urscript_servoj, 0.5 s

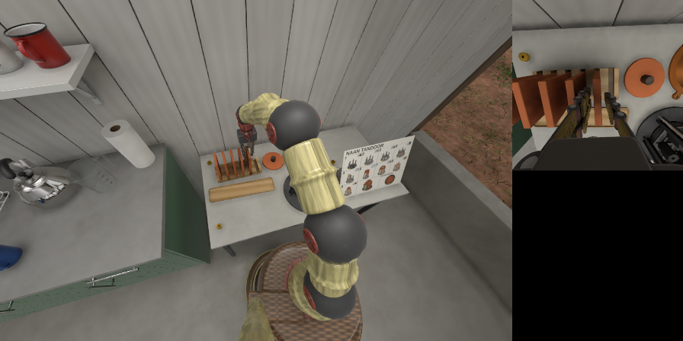R joints -23 28 27 74 0 50 6, 652 257 157, 2 0 -100, 29 -96 0, 29. Torso joints 186. Base. Camera 49 197 923, 54 1 -84, 3 -100 0
servoj([-0.3931, 0.4935, 0.4738, 1.2840, -0.0066, 0.8662, 0.1024])
rq_move(200)
set_torso([0.186])
set_base([0.000, 0.000, 0.0000])

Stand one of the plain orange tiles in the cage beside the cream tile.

servoj([-0.3931, 0.4968, 0.4726, 1.2812, -0.0071, 0.8692, 0.0946])
rq_move(242)
set_base([0.000, 0.000, 0.0001])
